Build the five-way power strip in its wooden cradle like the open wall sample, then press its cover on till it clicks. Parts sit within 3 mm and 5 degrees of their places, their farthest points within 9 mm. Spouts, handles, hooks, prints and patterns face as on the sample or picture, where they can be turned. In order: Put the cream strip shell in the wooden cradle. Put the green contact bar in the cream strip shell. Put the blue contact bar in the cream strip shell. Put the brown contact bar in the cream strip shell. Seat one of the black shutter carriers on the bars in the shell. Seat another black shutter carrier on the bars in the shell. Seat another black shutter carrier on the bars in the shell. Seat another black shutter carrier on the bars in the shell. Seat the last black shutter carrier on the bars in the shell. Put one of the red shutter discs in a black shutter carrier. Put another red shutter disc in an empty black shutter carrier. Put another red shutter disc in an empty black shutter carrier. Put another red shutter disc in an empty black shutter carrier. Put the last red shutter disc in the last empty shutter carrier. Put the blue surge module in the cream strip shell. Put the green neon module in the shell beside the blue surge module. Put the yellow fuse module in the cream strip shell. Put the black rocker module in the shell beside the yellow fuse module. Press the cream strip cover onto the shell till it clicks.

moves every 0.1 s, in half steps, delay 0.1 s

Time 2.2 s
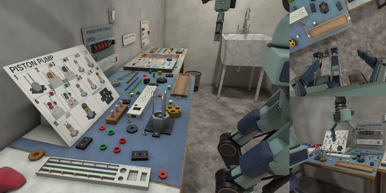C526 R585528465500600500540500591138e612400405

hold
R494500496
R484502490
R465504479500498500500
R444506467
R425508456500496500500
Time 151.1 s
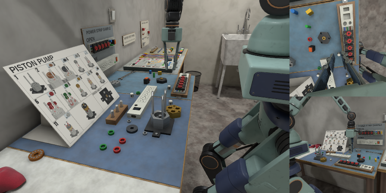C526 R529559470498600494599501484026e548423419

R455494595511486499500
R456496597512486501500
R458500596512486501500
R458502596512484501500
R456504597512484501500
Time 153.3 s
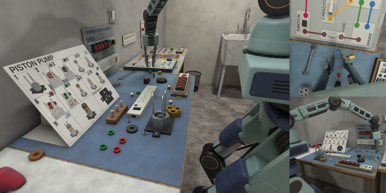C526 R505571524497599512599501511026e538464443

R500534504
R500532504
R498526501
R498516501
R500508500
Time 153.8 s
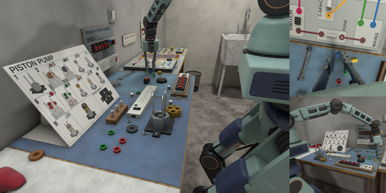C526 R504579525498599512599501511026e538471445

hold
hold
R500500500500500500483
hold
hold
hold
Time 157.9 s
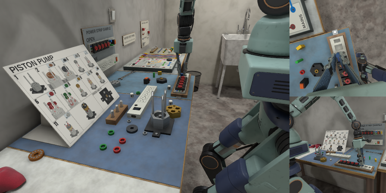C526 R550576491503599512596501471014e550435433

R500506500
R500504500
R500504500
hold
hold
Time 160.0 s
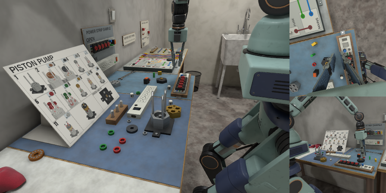C526 R540561495501600509597501475021e549429428

R407486538492490502500
R405490537492490502500
R412498534494490501500
R422506531495492503500
R448526521
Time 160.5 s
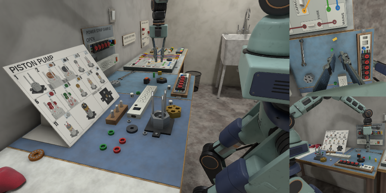C526 R515558504500600501599500484021e541441432

R475540512499498503500
R491536504
R499522503
R502510499
hold
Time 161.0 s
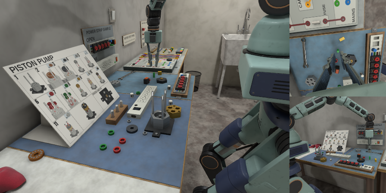C526 R510566506499600500599501486021e538451437

hold
hold
hold
R498508501
R498518501
R500528500
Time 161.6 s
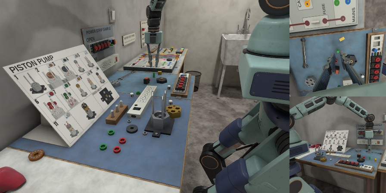C526 R509567506499600500599501486021e538451437

R500534500
R499534498
R499532498
R500524500
R500516500
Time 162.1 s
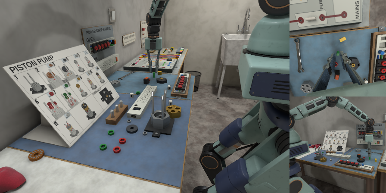C526 R509576506499600500599501485021e537456439

R500508500
R500502500
hold
R500500500500500500486
hold
hold
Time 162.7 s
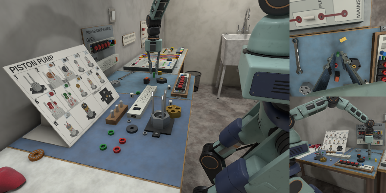C526 R509577506499600500599501485018e537458439

hold
hold
hold
R500488500
R500474500
R502452499
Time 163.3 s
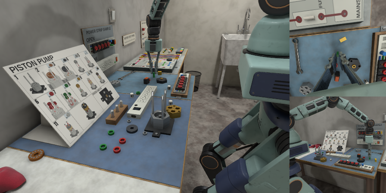C526 R509577506499600500599501485011e537457439

R508436498
R525424492500502500500
R547428482499504498500
R572452474499506498500
R589478468497508499500e532444478
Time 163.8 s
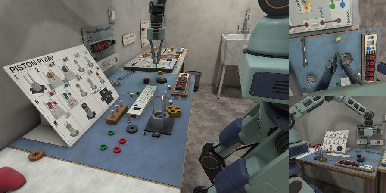C526 R515560504499600500599501484011e541444434

R599494465498510501500
R598498464498510501500
R596504464499510498500
R594510465499510498500
R581524470499508498500
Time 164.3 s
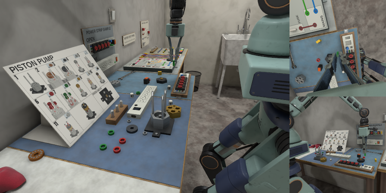C526 R541557495498600500597502475011e551430430

R568540476499506498500
R541550484
R517550494
R502538499500500500500
R500524500
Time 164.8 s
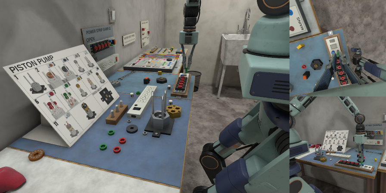C526 R556568489499600500596501471011e557431434

R500510500
hold
hold
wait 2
R500502500
R500506500
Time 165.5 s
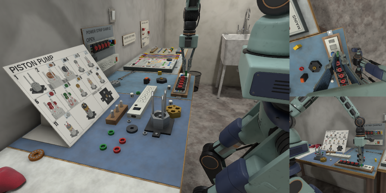C526 R555571489499600500596501471011e557433435

R500508500
R498508501
R498510501
R500510500
R500508500
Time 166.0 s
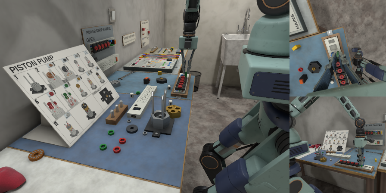C526 R555573489499600500596501471011e556434436

R500508500
R500506500
R500506500
hold
hold
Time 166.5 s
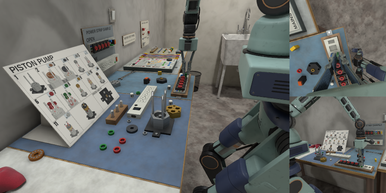C526 R555575490499600500596501471011e556435437

R500502500500500500510
R500502500500500500506
hold
hold
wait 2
R500488500
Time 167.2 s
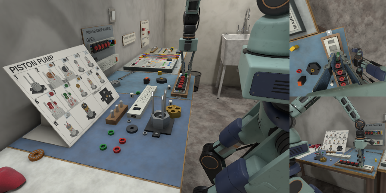C526 R555575490499600500596501471017e556435437

R498474501500500500517
R495454503
R487440511500496500500
R466444530500488500500
R440458549500482500500
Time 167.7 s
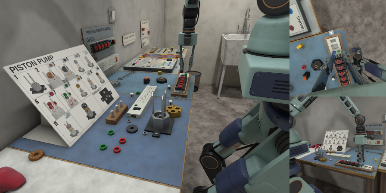C526 R554566490499600500596501472034e556430433

R422478560499478498500
R418488564500476500500
R419496566500476500500
R422500564500478500500
R423510562501478502500
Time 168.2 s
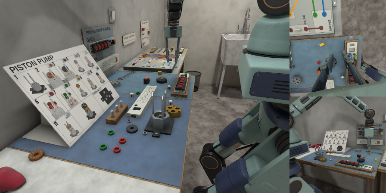C526 R534559506499600499600501492034e550439437

R432518553503480501500
R456532537503486501500
R477542520
R493536508
R499522503
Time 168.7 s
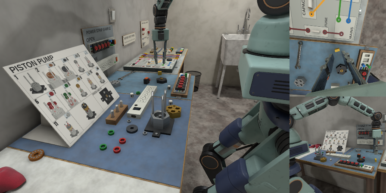C526 R520566518500600499600500507034e545457444

R500510500501498502500
hold
hold
hold
hold
R500508500
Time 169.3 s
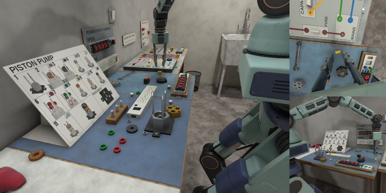C526 R519569518499600499600501507034e545458445

R500518500
R500528500
R500534500
R500534500
R500532500
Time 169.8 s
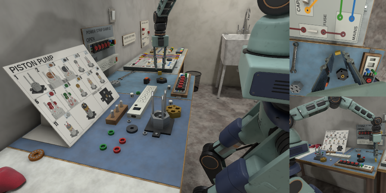C526 R519574518499600499600501507034e545461446

R500526500
R500516500
R500508500
hold
hold
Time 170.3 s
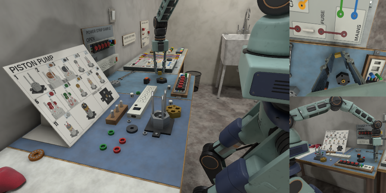C526 R519580518499600499600501507034e544465447

R500498500500500500481
hold
hold
hold
hold
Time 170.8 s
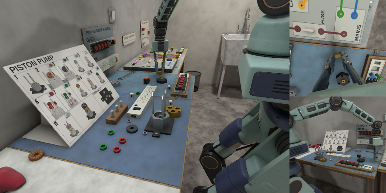C526 R519580518499600499600501507023e544465447

hold
R500490500
R500474500
R502450499
R507430497500502500500
R526424490500508500500
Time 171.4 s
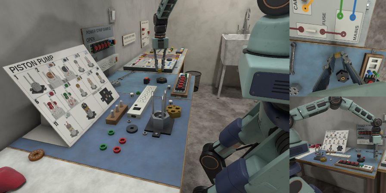C526 R519574518499600500600501507022e545461446

R550430480499514498500
R575454470499522498500
R592482464498526501500
R599500461498528501500
R597506462497528499500
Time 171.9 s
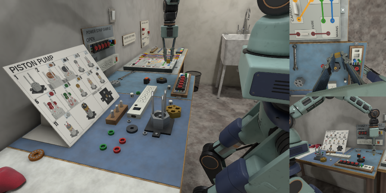C526 R535560512498600500600502492022e551442440

R585520465499526498500
R571536472499522498500
R543548483499512498500
R519554493
R504542498500502500500
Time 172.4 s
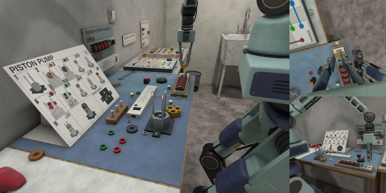C526 R556567504499600500596501471022e558438440

R502526499
R501510502
hold
hold
hold
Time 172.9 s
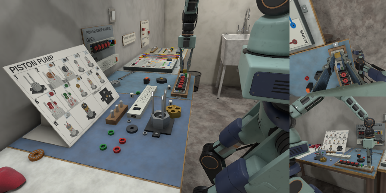C526 R556574504499600500595501470022e558441443

hold
R500502500
R500504500
R500508500
R500510500
R500510500
R500508500
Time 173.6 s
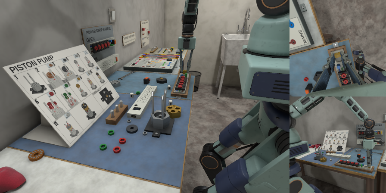C526 R556576504499600500595501470022e558442443

R498508501
R498508501
R500506500
R500504500
R500504500
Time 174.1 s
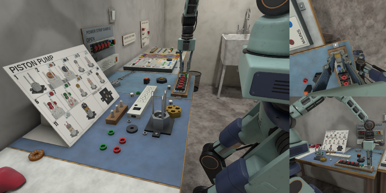C526 R556577504499600500596501470022e558444444

hold
hold
R500502500500500500510
R500502500500500500506
hold
hold
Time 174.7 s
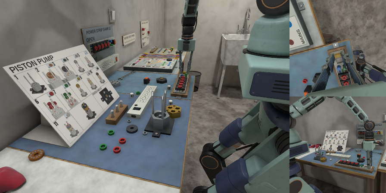C526 R556578504499600500596501470029e558444444

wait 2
R500488500
R499474498500498500511
R495452498500496500500
R487436495500492500500
R470442488500480500500
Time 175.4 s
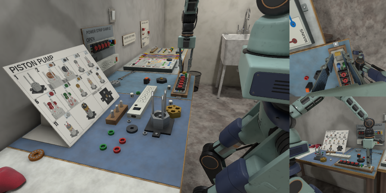C526 R556572504498600500596501472038e558440442

R454460482500470500500
R443476479499464498500
R444486481499464498500
R443490479500464500500
R444490481500464500500
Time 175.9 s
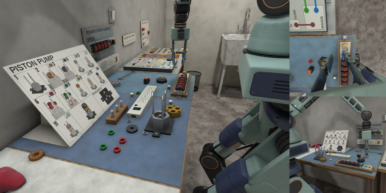C526 R544562499499600500600501499040e555433435

R443490479500464500500
R444494481498464501500
R443494479498464501500
R446496480500464500500
R443496479500464500500
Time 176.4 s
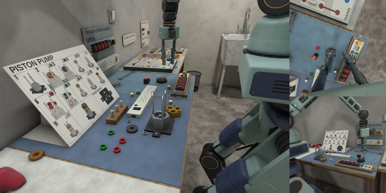C526 R528560493499600499595501533040e551432431

R443498479500464500500
R443500479500464500500
R443500479501464502500
R443500479501464502500
R444502481500466500500
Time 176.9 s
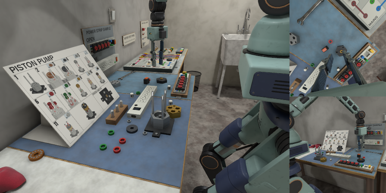C526 R513559487499600500578501563040e546433429

R446508480500466500500
R451516482500468500500
R463530487500478500500
R478540491500486500500
R489536496
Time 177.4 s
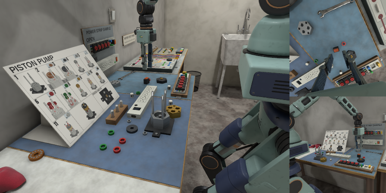C526 R499563482500600500556500583040e540437429

R497522499
R500510500
hold
hold
hold
hold
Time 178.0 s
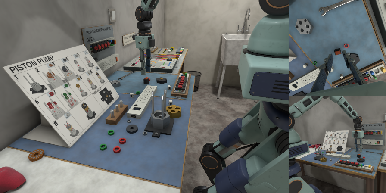C526 R498568481500600500554500584040e539441430

R500510500
R500518500
R500528500
R500532500
R500534500
R500532500
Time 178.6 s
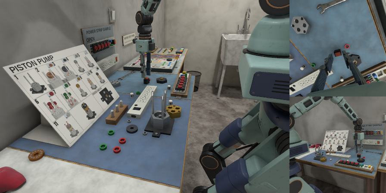C526 R498574481500600500554500584040e538444432

R500526500
R500516500
R500508500
hold
R500500500
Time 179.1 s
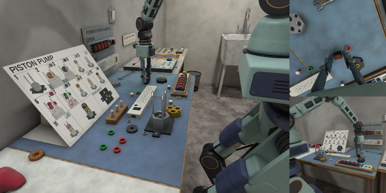C526 R498580481500600500554500584040e536448433

R500500500500500500481
hold
hold
hold
hold
hold
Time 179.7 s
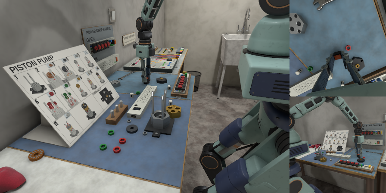C526 R498580481500600500554500584028e536448433

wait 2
R500486500
R502472499
R504446500500502500500
R510428502500506500500
R526424507498518501500
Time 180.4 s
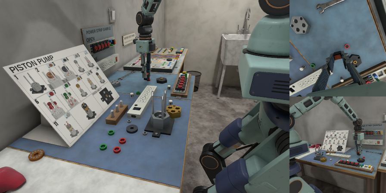C526 R498571482499600500555500584028e538443431

R542436513498528501500e523456480
R554460514499534498500e520470486
R554482516499536498500e518482496
R557494517499538498500
R557496517500538500500
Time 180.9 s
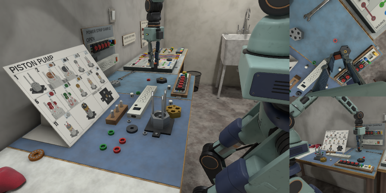C526 R511559485499600500576501565028e544433427

R558498514500538500500
R559498516500538500500
R556498515500536500500
R556500515499536498500
R556502515499538498500
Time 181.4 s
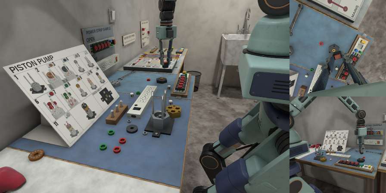C526 R527559489499600500594501534028e549430428

R559502516499538498500
R558502514500538500500
R556504515500536500500
R556506515502536499500
R557510517502536499500
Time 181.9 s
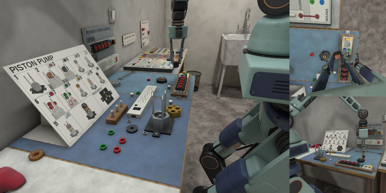C526 R542559494499600499600501499028e553430431

R554520516500536500500
R550532511500534500500
R532544507500522500500
R514552502
R504544503500502500500
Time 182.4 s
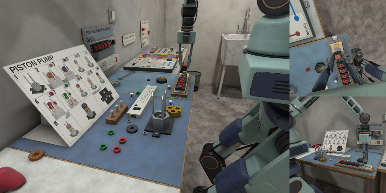C526 R554568497499600499596501471028e556434436

R498528501
R500512500
hold
hold
hold
hold
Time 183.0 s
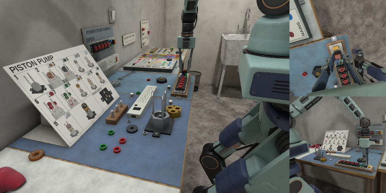C526 R555573497499600499596501471028e556438439

R500500500502500499500
R500500500505500497500
R500502500507500497500
R499506498507500497500
R500508500506500499500
R500508500
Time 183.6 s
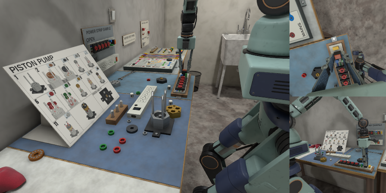C526 R555574497501600504596500471028e554437438

R500510500
R501512502
R499510503
R501504502502500499500
R501504502
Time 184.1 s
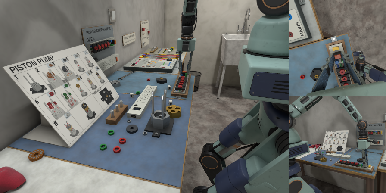C526 R554576497501600505596501471028e554438439

hold
hold
R500500500500500500500
hold
hold
hold
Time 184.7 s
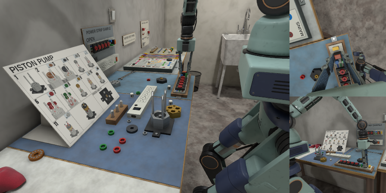C526 R554576497501600505596501471028e554438438

R500500500500500500510
R500500500500500500506
hold
hold
hold
hold
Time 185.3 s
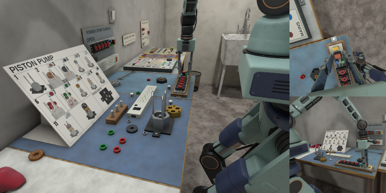C526 R554576497501600505596501471038e554438438

hold
hold
R501492502
R501478502500500500530
R497454499
R491436491
